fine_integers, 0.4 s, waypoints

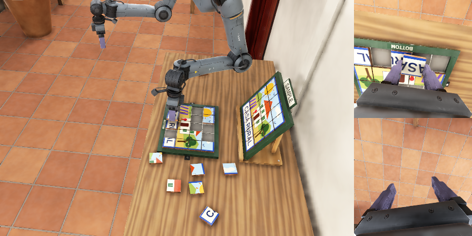R 539 -293 941, 0 0 -100, 0 100 0, 94. L 260 351 896, 0 0 -100, -40 -92 0, 54. Base. Camera 519 1326 1873, -19 -68 -71, -97 24 3
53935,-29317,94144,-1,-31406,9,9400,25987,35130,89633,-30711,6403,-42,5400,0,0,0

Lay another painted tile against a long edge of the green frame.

53990,-29250,94164,0,-31416,0,9400,25475,32960,88875,-30925,5385,-78,4427,33,37,-9
